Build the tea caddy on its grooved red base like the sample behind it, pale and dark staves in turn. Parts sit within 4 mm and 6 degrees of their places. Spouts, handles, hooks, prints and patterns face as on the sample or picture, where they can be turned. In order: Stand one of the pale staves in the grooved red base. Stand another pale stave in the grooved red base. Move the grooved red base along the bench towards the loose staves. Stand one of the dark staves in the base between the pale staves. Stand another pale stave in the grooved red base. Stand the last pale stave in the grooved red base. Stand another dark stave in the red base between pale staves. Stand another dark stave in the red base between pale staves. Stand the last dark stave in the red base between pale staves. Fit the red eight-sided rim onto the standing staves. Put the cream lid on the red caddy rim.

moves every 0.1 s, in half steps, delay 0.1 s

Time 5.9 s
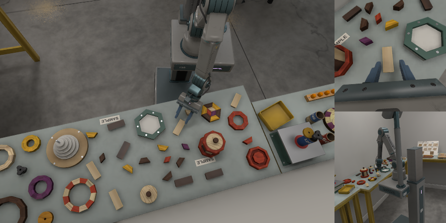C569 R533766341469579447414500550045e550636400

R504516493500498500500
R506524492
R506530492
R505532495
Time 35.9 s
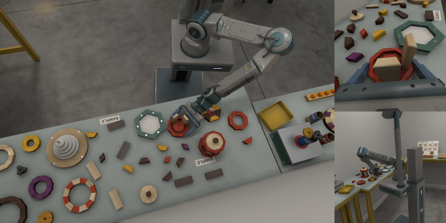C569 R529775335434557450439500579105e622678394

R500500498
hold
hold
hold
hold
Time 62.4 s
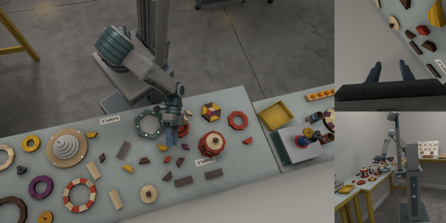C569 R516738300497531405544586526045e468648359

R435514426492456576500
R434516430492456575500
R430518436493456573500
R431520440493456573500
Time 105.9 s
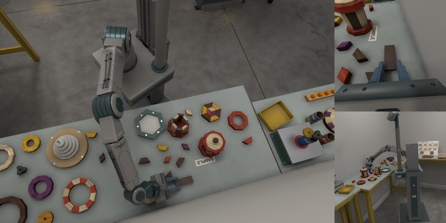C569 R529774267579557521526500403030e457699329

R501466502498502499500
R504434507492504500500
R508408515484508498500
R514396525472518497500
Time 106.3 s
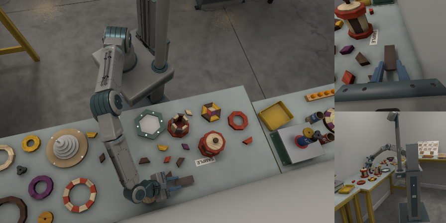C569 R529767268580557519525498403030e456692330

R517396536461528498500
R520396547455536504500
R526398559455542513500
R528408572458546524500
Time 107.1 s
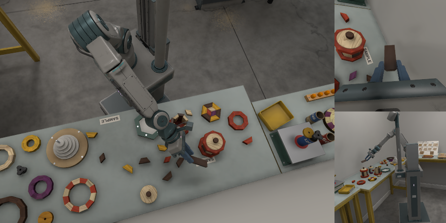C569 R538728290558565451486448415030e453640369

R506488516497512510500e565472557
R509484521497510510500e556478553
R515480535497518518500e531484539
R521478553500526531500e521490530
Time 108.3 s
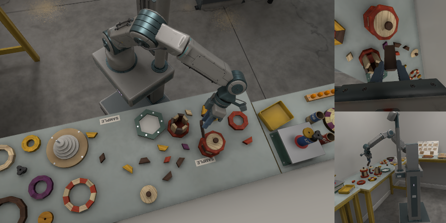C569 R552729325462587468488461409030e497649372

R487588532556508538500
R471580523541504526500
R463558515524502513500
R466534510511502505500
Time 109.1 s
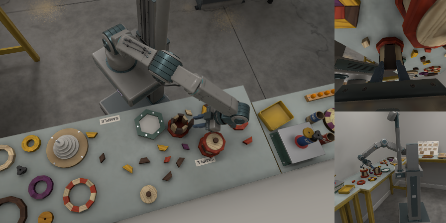C569 R546752333435576508488500401030e509673358

hold
R494500500
R487504501501500498500
R484510500501500496500
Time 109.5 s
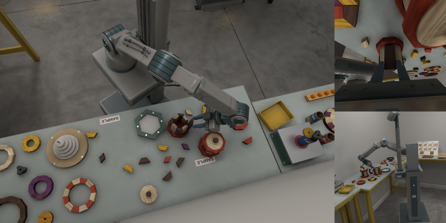C569 R545752333435576508488500401030e508672357

R485516502502500494500
R487522503500500494500
R491524502500500492500
R496526501500500494500
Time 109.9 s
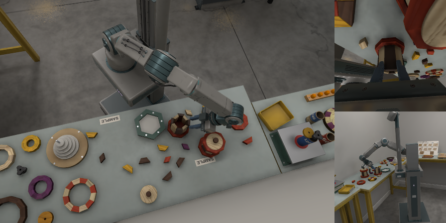C569 R542756334438578508488501401030e505670356

R498526499
R498524499
R498524499
hold
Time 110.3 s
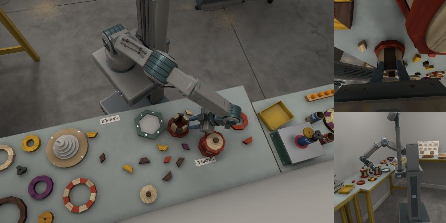C569 R542758333439579508488501401031e505671355

hold
R498520501
R498516501
R498510501
R498502501
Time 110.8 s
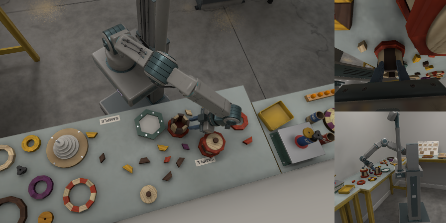C569 R542759333439579508488501401030e505672355

R499500502501500496500
hold
R500500500
hold
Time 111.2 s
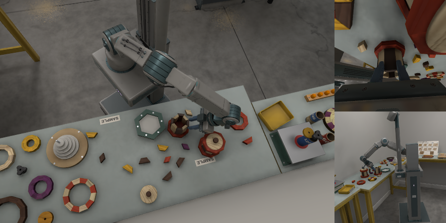C569 R542758333440579508488501401030e504671355

R500500500501500498540
R500500500500500500540e505496505
R500500500500500500540
R502500501500500500540
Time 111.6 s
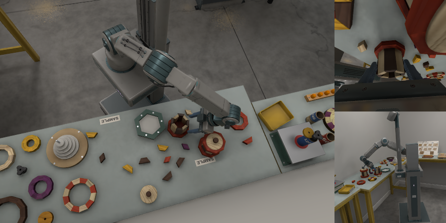C569 R542759333440579508488501401070e504670356

R499500502500500500533
hold
R502498501
R510490501
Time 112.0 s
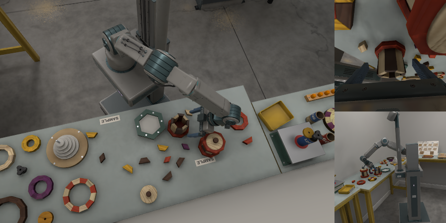C569 R542759334440580508488501401109e504670356

R524482504499500498500
R548474521495502486500
R570472540491504473500
R583478554482506452500
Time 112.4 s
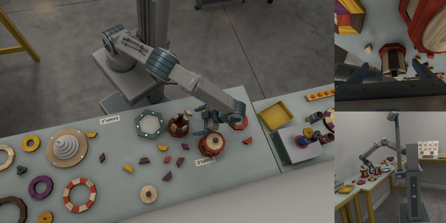C569 R549755336445583507487500401109e506669358

R586490557477506434500
R589498553475502425500
R593504548476496421500
R598508537480490420500e461448535
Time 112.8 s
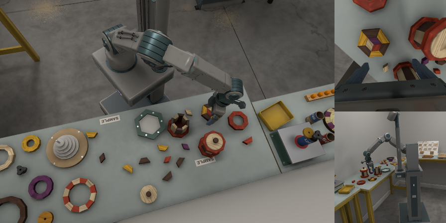C569 R570753348495599490482490402109e497653367

R600510527487484420500e475466524
R600514513493480419500e488490505
R599518500499476419500e506508493
R592522488506474423500e526530482
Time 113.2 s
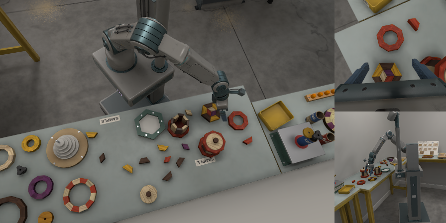C569 R588756352544589486488491401109e494649370

R584526479509476430500e538552467
R571534474508482446500e540570453
R559538466506490462500e534576449
R539536477503494480500e524560463
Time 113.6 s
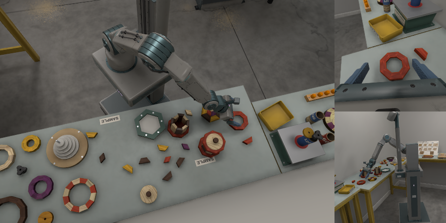C569 R605761347579562499500499400109e500658363

R520528487
R507514496
hold
hold
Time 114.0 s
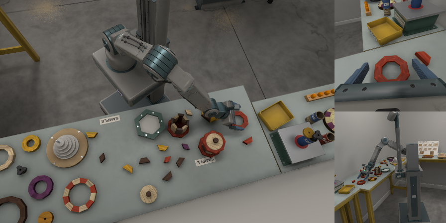C569 R609766345582557501502500400109e504667358

hold
R502504501
R506510500
R508518500
R508526500
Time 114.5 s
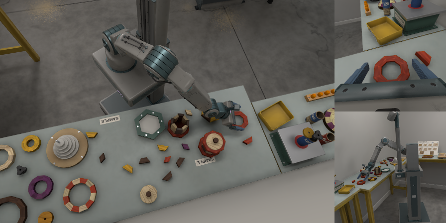C569 R610767345582557501502500400109e505668358

R506532500
R506530502
R502524501
R500516500
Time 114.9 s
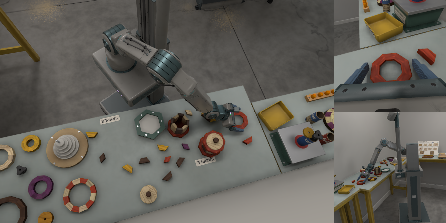C569 R612773345582557501502500400109e508672357

hold
hold
hold
hold
R499500502500500500475
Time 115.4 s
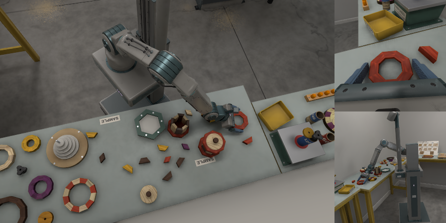C569 R612775345582557501501500400109e509673357

hold
hold
hold
R498498499
R496486499
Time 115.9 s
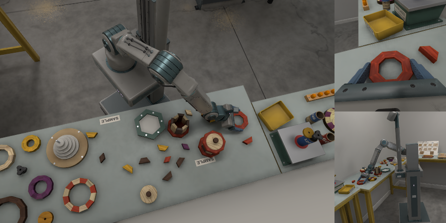C569 R612775345582557501501500400099e509673357

R492470500
R471444500498502499500
R447426498496504501500
R417418494494506500500
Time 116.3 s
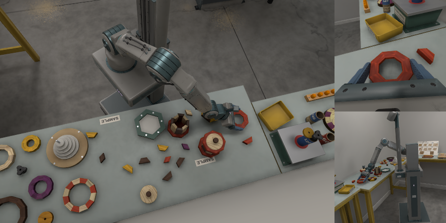C569 R609769345582557500501500400099e506668359

R396424493492508500500
R381432488494510500500
R375442487496510501500
R370452483502508501500
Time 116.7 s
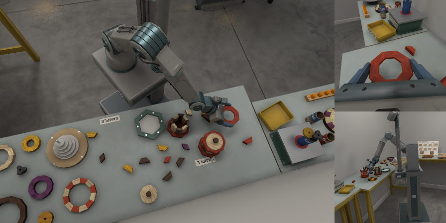C569 R586752343582557492494494400099e488645370

R368460481506508500500
R366468480508508500500
R366474482508506500500
R366480482
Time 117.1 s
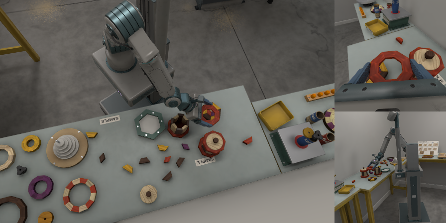C569 R562744340581557489488497401099e474638375

R370486483
R388494486
R412502489
R444510491
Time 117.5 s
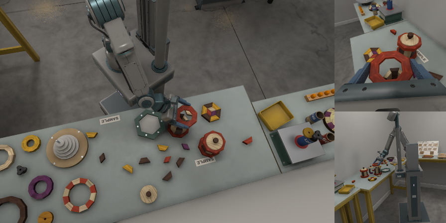C569 R536741337581557489487499401099e461633382

R471514494
hold
hold
R500500500
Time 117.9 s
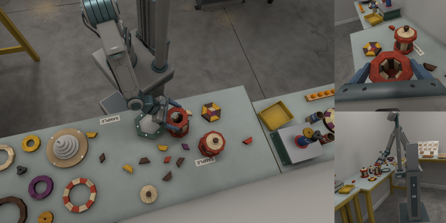C569 R528743335581557489487499401099e458633380

hold
R501502498
R507506498
R513514499
R517520498501500498500
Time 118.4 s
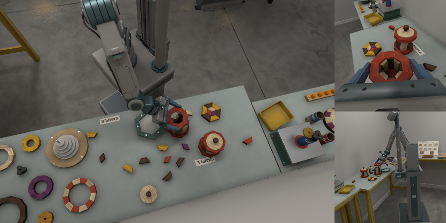C569 R528743335581557489487499401099e459633380

R519522497
R518522496
R513522499
R506522500
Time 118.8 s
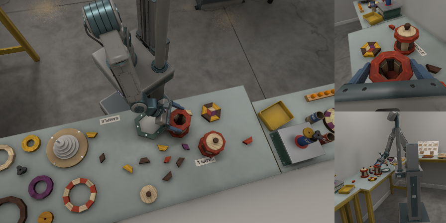C569 R532748335582557490487500401099e460637374

R502522501
R502522501
R502522501
R500522500
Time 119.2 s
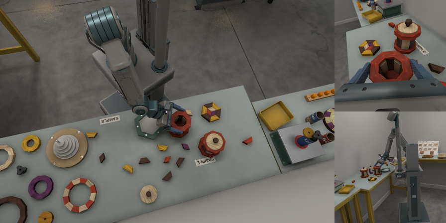C569 R533753335582556489488500401099e461640369

R500524500
R498526499
R498530499
hold
